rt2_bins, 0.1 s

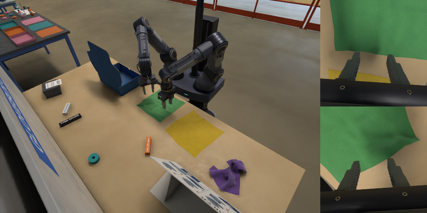R 446 -75 879, 0 0 -100, 85 -53 0, 48. L 471 108 879, 0 0 -100, -100 8 0, 47. Base. Camera 1100 639 1675, -52 -49 -70, -64 77 -6

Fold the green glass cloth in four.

0 126 128 128 128 128 142 144 125 128 128 128 128 128 147 128 128 128
